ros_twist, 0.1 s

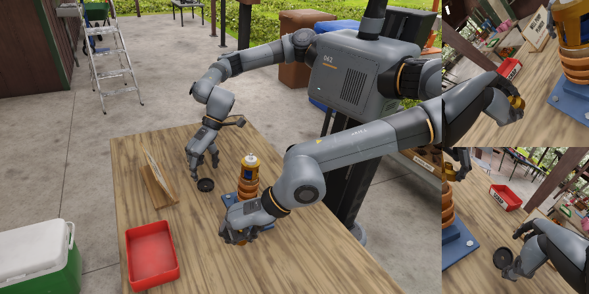R 630 -61 68, -3 10 -99, 99 13 -2, 45, tips 17 4 124, 27 88 125, 6 44 75, -13 41 66. L 684 210 82, 1 1 -100, -80 60 0, 21, tips 17 -29 123, 25 -68 124, 6 -65 123, -14 -43 56. Base. Camera 947 520 625, -45 -68 -58, -84 54 1

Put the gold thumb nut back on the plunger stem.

right_twist: {linear: {x: 0.000, y: 0.000, z: 0.000}, angular: {x: 0.00, y: 0.00, z: 0.00}}
right_gripper: {position: 0.045}
right_thumb: {thumb_x: 0.000, thumb_y: 0.000, thumb_z: 0.000}
right_index: {index_x: 0.000, index_y: 0.000, index_z: 0.000}
right_middle: {middle_x: 0.000, middle_y: 0.000, middle_z: 0.000}
right_ring: {ring_x: 0.000, ring_y: 0.000, ring_z: 0.000}
left_twist: {linear: {x: -0.043, y: -0.037, z: 0.181}, angular: {x: 0.00, y: 0.02, z: 0.70}}
left_gripper: {position: 0.007}
left_thumb: {thumb_x: 0.000, thumb_y: 0.000, thumb_z: 0.000}
left_index: {index_x: 0.000, index_y: 0.000, index_z: 0.000}
left_middle: {middle_x: 0.000, middle_y: 0.000, middle_z: 0.000}
left_ring: {ring_x: 0.000, ring_y: 0.000, ring_z: 0.000}
cmd_vel: {linear: {x: 0.000, y: 0.000}, angular: {z: 0.00}}
